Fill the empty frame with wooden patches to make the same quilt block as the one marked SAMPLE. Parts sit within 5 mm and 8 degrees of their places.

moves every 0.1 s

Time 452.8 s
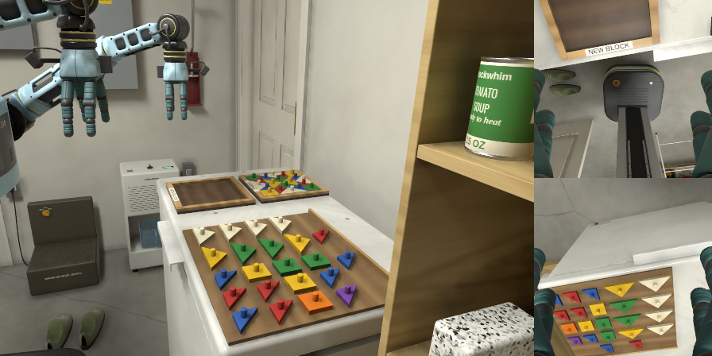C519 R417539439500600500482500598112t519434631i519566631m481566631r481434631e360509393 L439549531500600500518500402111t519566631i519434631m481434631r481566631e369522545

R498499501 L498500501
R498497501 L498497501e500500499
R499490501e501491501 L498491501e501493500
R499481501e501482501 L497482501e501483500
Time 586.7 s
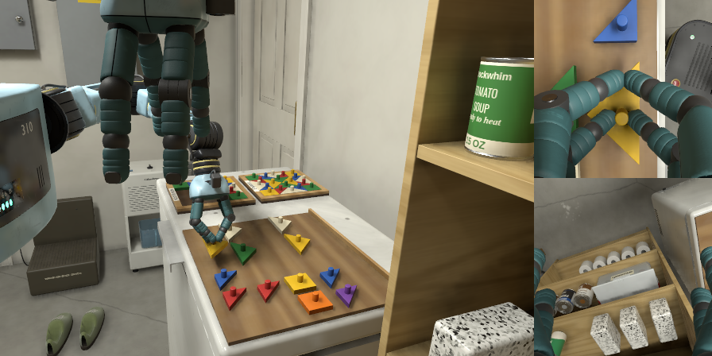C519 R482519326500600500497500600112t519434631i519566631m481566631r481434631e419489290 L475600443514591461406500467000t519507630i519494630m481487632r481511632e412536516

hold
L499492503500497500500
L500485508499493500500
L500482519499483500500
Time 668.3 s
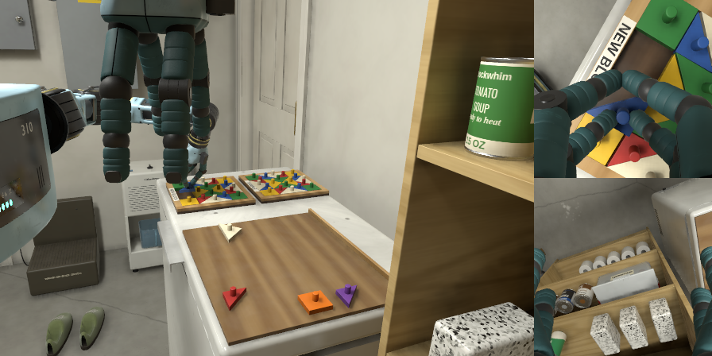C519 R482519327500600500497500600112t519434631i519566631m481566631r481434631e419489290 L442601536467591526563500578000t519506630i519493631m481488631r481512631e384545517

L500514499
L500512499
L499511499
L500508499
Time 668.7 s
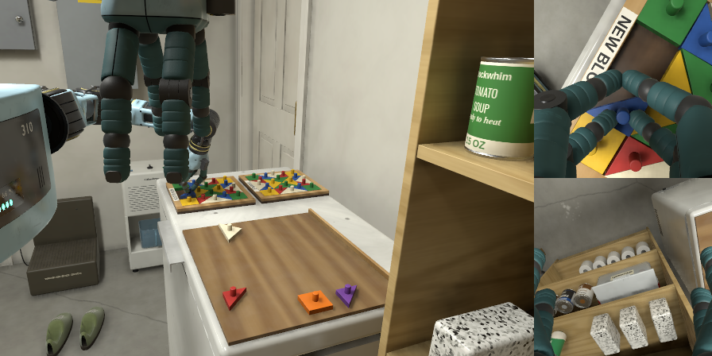C519 R482519327500600500497500600112t519434631i519566631m481566631r481434631e419489290 L443606536467591526563500578000t519506630i519493631m481488631r481512631e385544518

L500506499
L501504499
hold
L500501499
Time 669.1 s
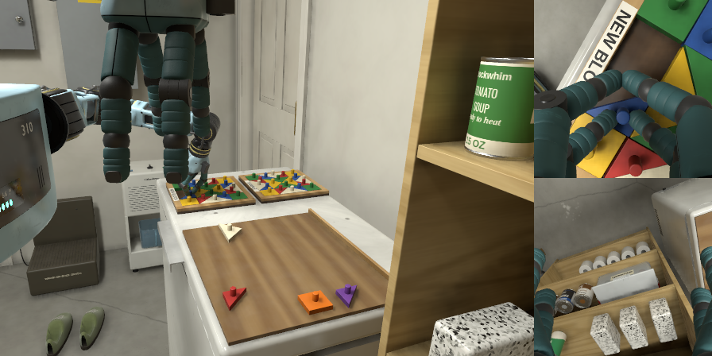C519 R482519327500600500497500600112t519434631i519566631m481566631r481434631e419489290 L443608536467591526563501578000t519506630i519493631m481488631r481512631e386544518

hold
hold
hold
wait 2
L499499498
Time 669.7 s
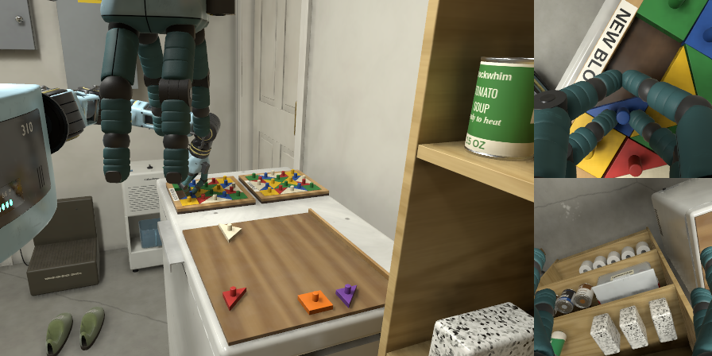C519 R482519327500600500497500600112t519434631i519566631m481566631r481434631e419489290 L443608536467591526563500578000t519506630i519493631m481488631r481512631e386544518

hold
hold
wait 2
Lt500502500i500500499m500502498r500497498
L499498499t500509500i500493500m500497499r500503499
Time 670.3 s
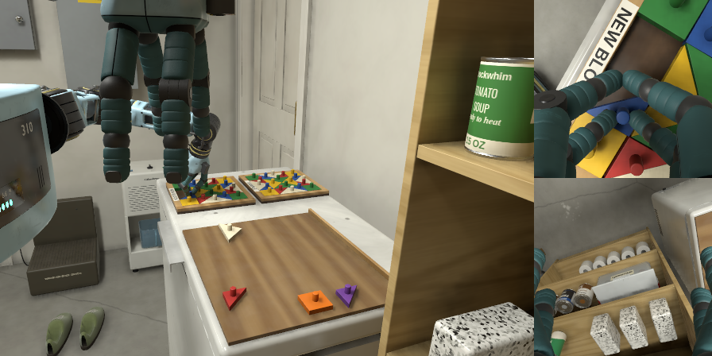C519 R482519327500600500497500600112t519434631i519566631m481566631r481434631e419489290 L443608535467591526563500578000t519507630i519492630m481488631r481512631e386544518

L499497499t500513501i500488501m500493500r500507500
L499492499i500489501m500493500r500507500
L499486499
L501479496501502499500t500502500
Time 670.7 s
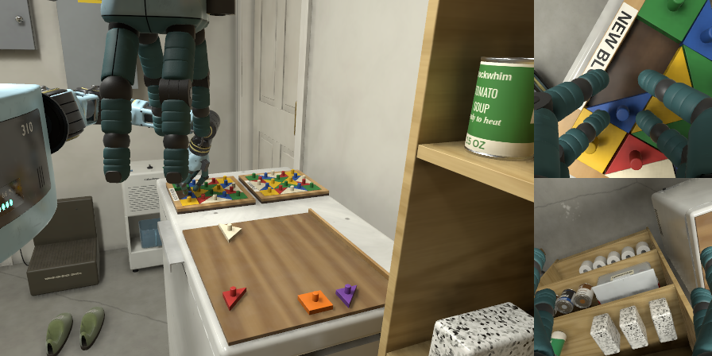C519 R482519327500600500497500600112t519434631i519566631m481566631r481434631e419489290 L443606535467591526563500578020t519519631i519482631m481481631r481519631e385544518

L505474490501505500500
L513472478501511500500
L521474465500517500500
L530479449500525500500
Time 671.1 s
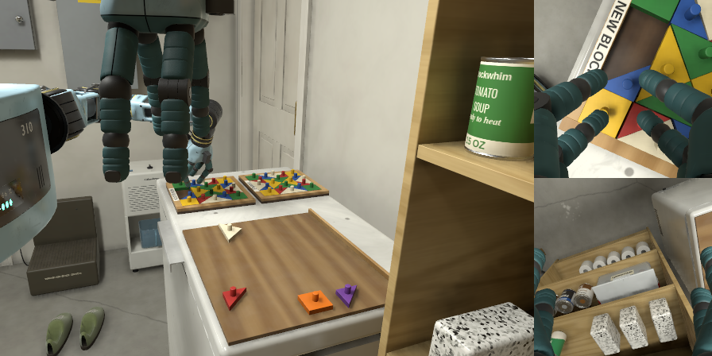C519 R482519327500600500497500600112t519434631i519566631m481566631r481434631e419489290 L448597528471591531573499569022t519519631i519481631m481480631r481520631e387543518

L537484437500531500500
L541490430500535501500
L543495427500536501500
L544502425499537500500e558482489
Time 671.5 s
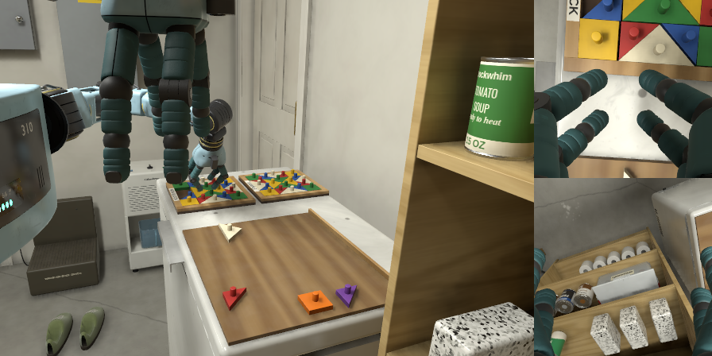C519 R482519327500600500497500600112t519434631i519566631m481566631r481434631e419489290 L463594507484590541593500537022t519519631i519481631m481480631r481520631e400539518

L543507425499536500500e560480485
L539511432499533500500e558484481
L533513441499528500500e550488480
L525514456499521500500
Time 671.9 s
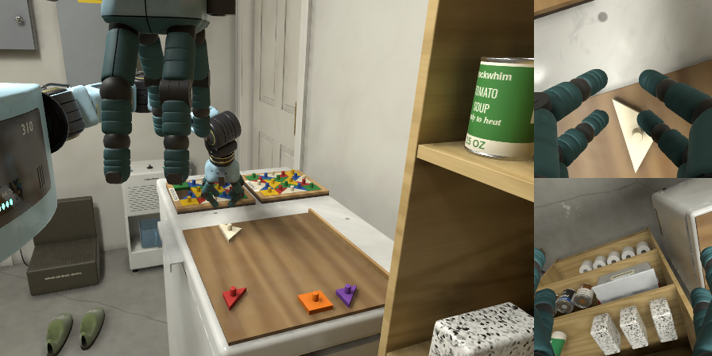C519 R482519326500600500497500600112t519434631i519566631m481566631r481434631e419489289 L477597487498590544600501502022t519519631i519481631m481480631r481520631e419534514

L517513470499515499500
L509508483499509499500
hold
hold
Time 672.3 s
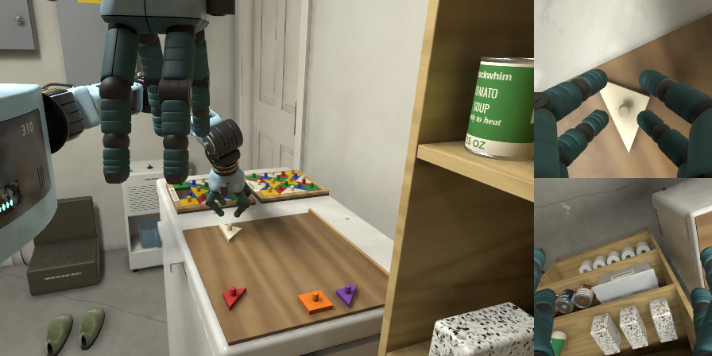C519 R482519326500600500497500600112t519434631i519566631m481566631r481434631e419489289 L480600481503590543600500492022t519519631i519481631m481480631r481520631e426533511

hold
hold
L500508500
L500517500
L499522500
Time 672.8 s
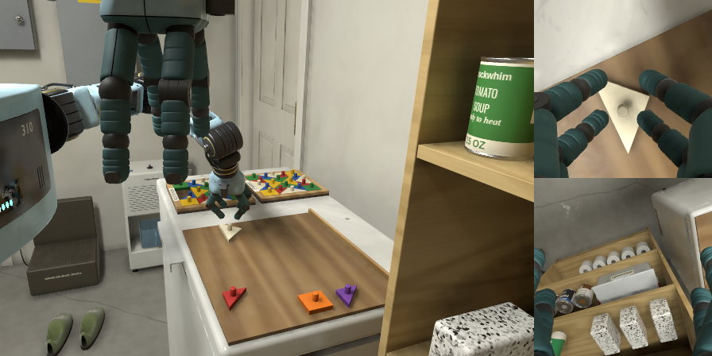C519 R482519326500600500497500600112t519434631i519566631m481566631r481434631e419489289 L481602481503590543600500492022t519519631i519481631m481480631r481520631e426534510

L499521500
L498515500
hold
hold
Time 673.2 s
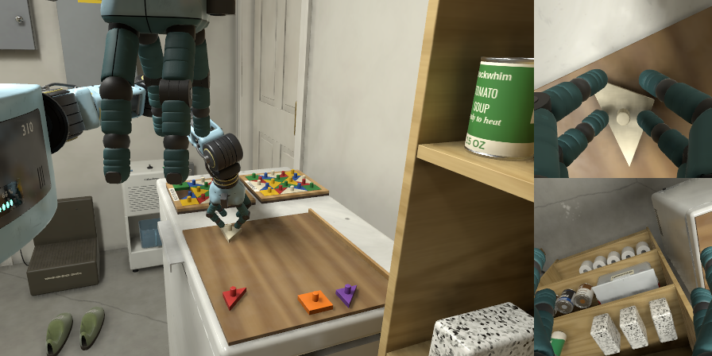C519 R482519326500600500497500600112t519434631i519566631m481566631r481434631e419489289 L481608481503590543600500492022t519519631i519481631m481480631r481520631e427535510

Lt500495500i500505500m500504500r500495500
hold
Lt500495500i500505500m500504500
Lt500495500i500505500m500504500r500495500
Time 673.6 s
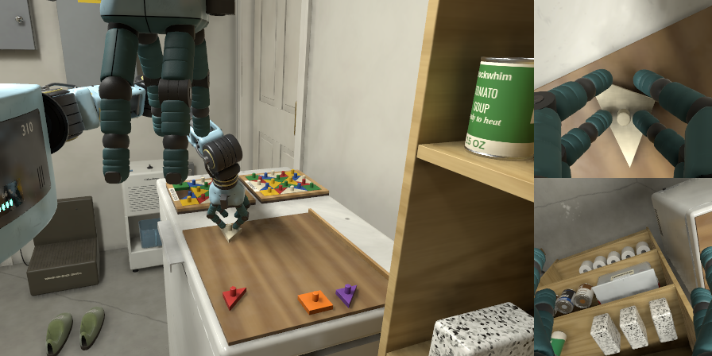C519 R482519326500600500497500600112t519434631i519566631m481566631r481434631e419489289 L481608481504590543600500492013t519515631i519485631m481484631r481516631e427536510

Lt500495500i500505500m500504500r500495500
Lt500495500i500505500m500504500
Lt500495500i500505500m500504500r500495500
Lt500495500i500505500m500499500r500501500
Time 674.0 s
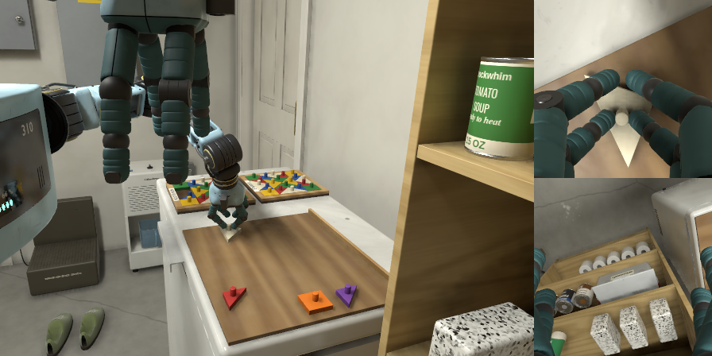C519 R482519326500600500497500600112t519434631i519566631m481566631r481434631e419489289 L480608481504590543600500492002t519509631i519490631m481487631r481512631e427536510

Lt500495500i500505500m500499500r500501500
Lt500498499i500504498m500505498r500494498
L500499500t500497498i500506497m500509497r500491497
L500493500t500497498m500508498r500492498
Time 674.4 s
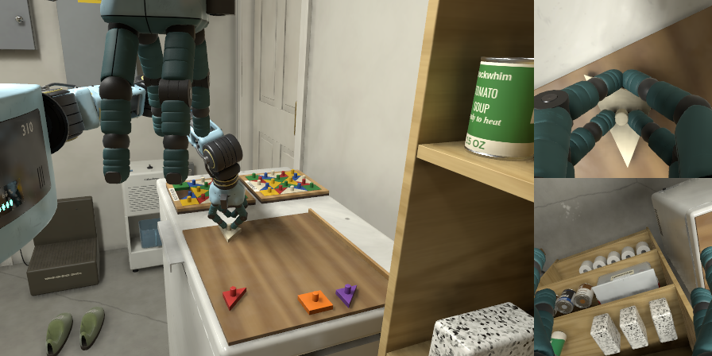C519 R482519326500600500497500600112t519434631i519566631m481566631r481434631e419489289 L481608481504590543600500492000t519506631i519493631m481487631r481511631e427536510

L499486499i500505498
L499479499
L499477500
L499482500
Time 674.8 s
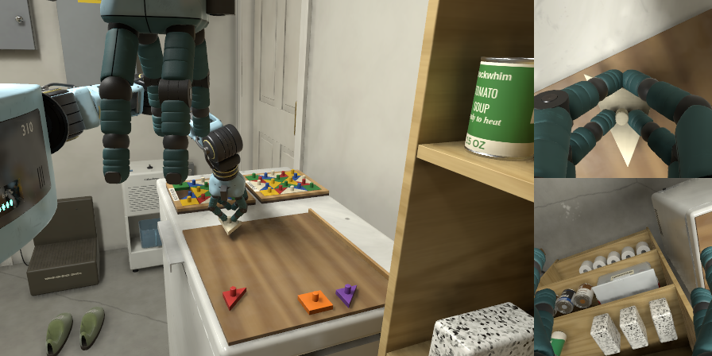C519 R482519326500600500497500600112t519434631i519566631m481566631r481434631e419489289 L481602481504590542600500492000t519506631i519493631m481487631r481511632e426534511

hold
Li500504498
hold
hold
L497492503
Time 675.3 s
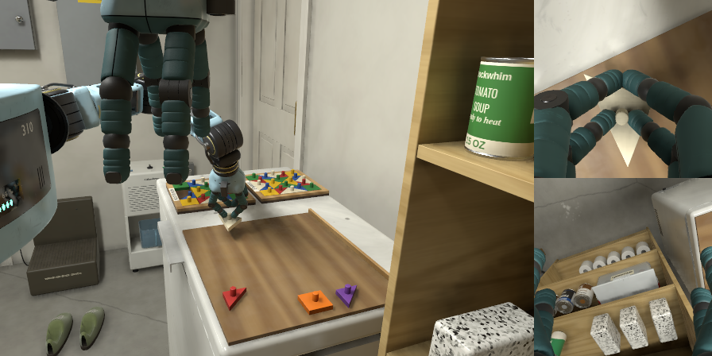C519 R482519326500600500497500600112t519434631i519566631m481566631r481434631e419489289 L481600481504590543600500492000t519506631i519493631m481487631r481511632e426534511

L493485509
L486483520499500500500
L478485533t500498498
L469489547t500498498
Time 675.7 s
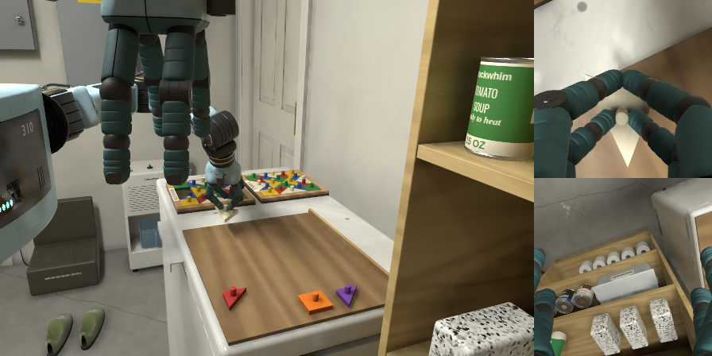C519 R482519326500600500497500600112t519434631i519566631m481566631r481434631e419489289 L477596486504591542600500492000t519506631i519493631m481487631r481511632e419534514

L463492558t500498499i500504498
L458495565
L456498568501499500500
L455499568e423527498
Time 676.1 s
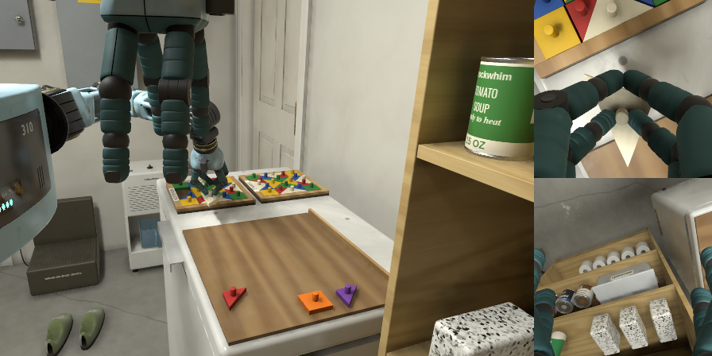C519 R482519327500600500497500600112t519434631i519566631m481566631r481434631e419489289 L464594505504591541600499492000t519506631i519494630m481487631r481511632e394541518

L455500568e427526491
L455503568e434524485
L456507567e442519482
L460511562e453514482
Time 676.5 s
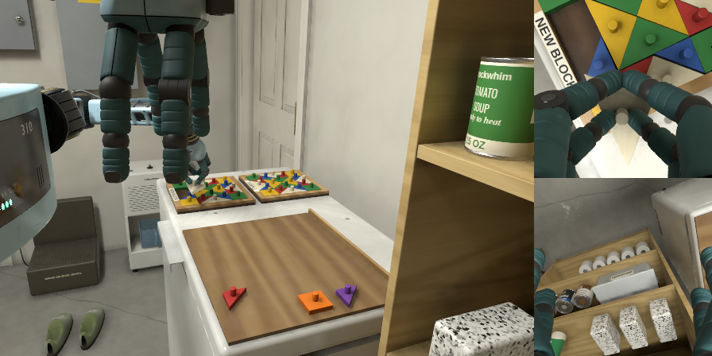C519 R482519327500600500497500600112t519434631i519566631m481566631r481434631e419489290 L452594524504591541600499492000t519506631i519493630m481487631r481511632e372549514

L465513553t500498499e464509484
L473513540e476505488
L481511527e485503492
L489508515i500503498
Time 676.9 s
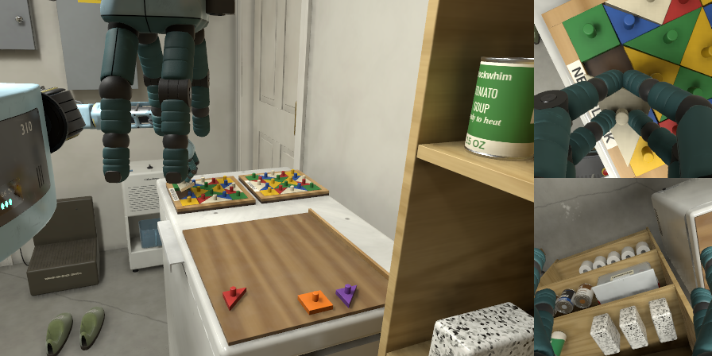C519 R482519327500600500497500600112t519434631i519566631m481566631r481434631e420489290 L440599541503591541600500493000t519506630i519494630m481487631r481511632e362551509

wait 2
Li500503499
L499499500
hold
L499502500500499500500
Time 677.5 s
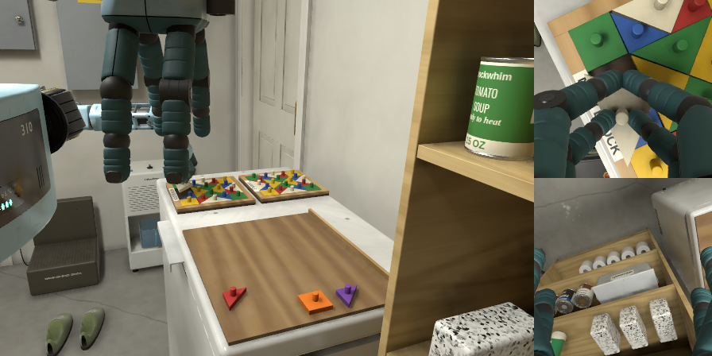C519 R482519327500600500497500600112t519434631i519566631m481566631r481434631e419489290 L439600543503591542600500493000t519506630i519493630m481487631r481511632e361551509

L499507500
L499511500
L499513500
L499513500
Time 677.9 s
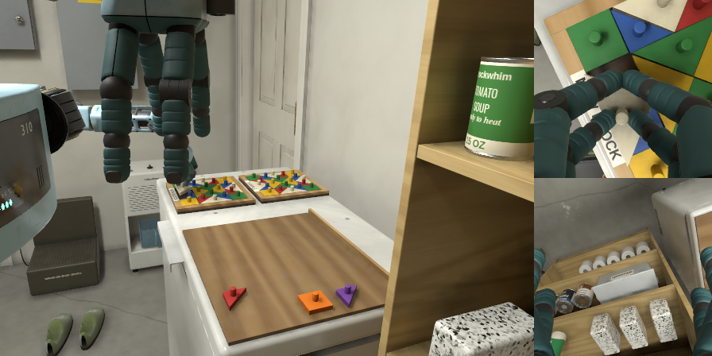C519 R482519327500600500497500600112t519434631i519566631m481566631r481434631e419489290 L439602543503591542600500493000t519506630i519493630m481487631r481511632e362551509

L499511500
L498509499
L498507498
L498505498
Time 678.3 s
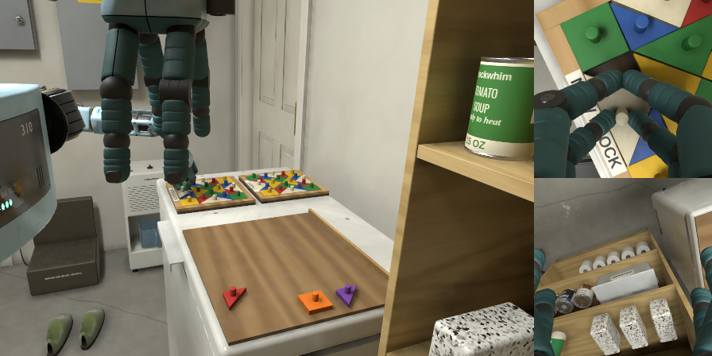C519 R482519327500600500497500600112t519434631i519566631m481566631r481434631e419489290 L439606543503591542600500493000t519506630i519493630m481487631r481511632e362551509

L498503498
hold
hold
L499500499
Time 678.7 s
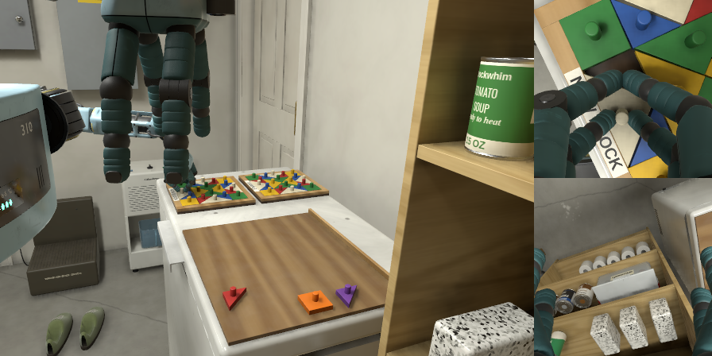C519 R482519327500600500497500600112t519434631i519566631m481566631r481434631e419489290 L438608543503591542600500493000t519506630i519493630m481487631r481511632e361551509

hold
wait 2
Lt500502500i500500499m500504498r500497498
Lt500509500i500492500m500498499r500503499
Lt500513501i500487501m500494500r500508500
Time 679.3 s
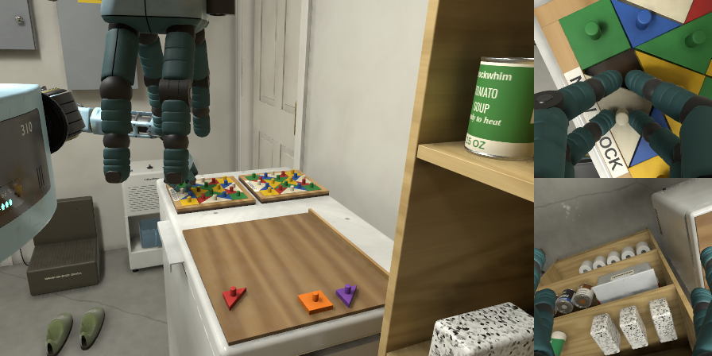C519 R482519327500600500497500600112t519434631i519566631m481566631r481434631e419489290 L438608543503591542600500493005t519511630i519490630m481486631r481513631e361551509

Lt500511501m500493500r500508500
hold
Lt500502500i500497500m500497500
Lm500499500r500501500
hold
L499498499
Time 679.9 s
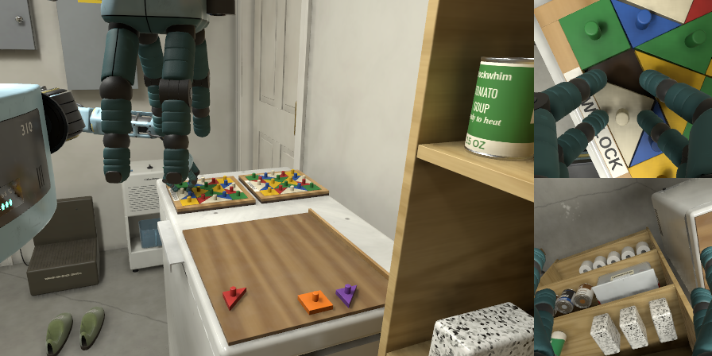C519 R482519327500600500497500600112t519434631i519566631m481566631r481434631e419489290 L439608543503591542600500493023t519520631i519480631m481480631r481520631e361551509

L499497499
L499492499e500503499
L499487499e499503499
L500479495500499500500e501502500
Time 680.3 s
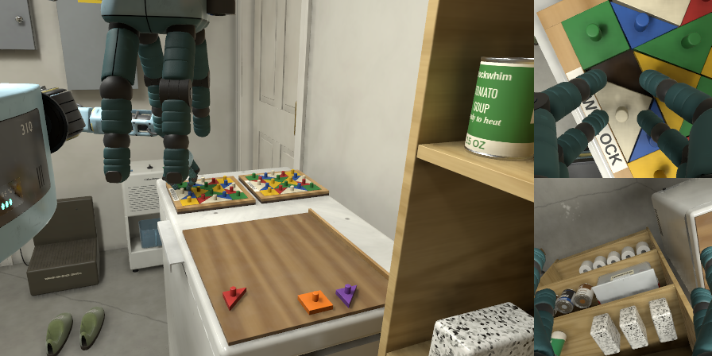C519 R482519327500600500497500600112t519434631i519566631m481566631r481434631e419489290 L439605543503591542600500493023t519520631i519480631m481480631r481520631e361551509

L502474489500497500500e504500502
L506472475500494500500e512497506
L512474460500491500500e521497510
L518479442500487500500e535494515
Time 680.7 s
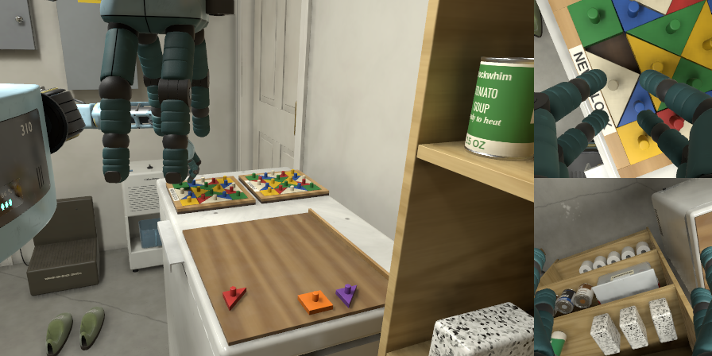C519 R482519327500600500497500600112t519434631i519566631m481566631r481434631e419489290 L442597534500591542600500500023t519520631i519480631m481480631r481520631e364551510

L522484429500484501500e550489519
L524490420500482501500e564482520
L525495417500481501500e576475517
L525497415500481500500
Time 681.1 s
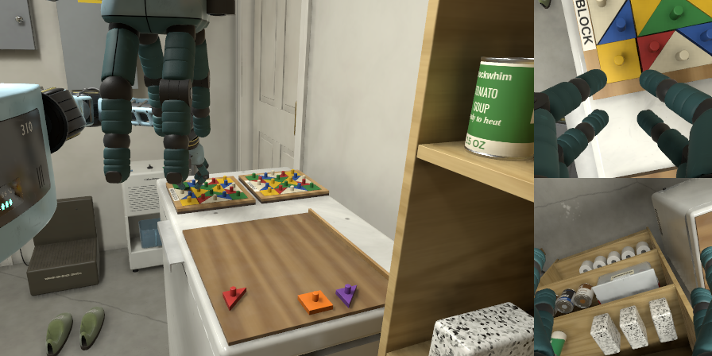C519 R482519327500600500497500600112t519434631i519566631m481566631r481434631e419489290 L450594513493591542599500517023t519520631i519480631m481480631r481520631e382546517

L525499415500480500500
L524499415500480500500
L524500414499480501500
L525500413499480501500e592470464
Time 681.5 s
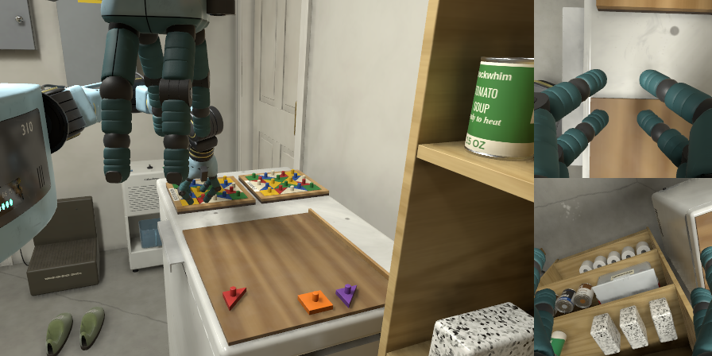C519 R482519327500600500497500600112t519434631i519566631m481566631r481434631e419489290 L460594483483590540592499540023t519520631i519480631m481480631r481520631e412535516

L525500413499481500500e586474453
L526500412499481500500
L526500412499480500500
L525500412499480500500
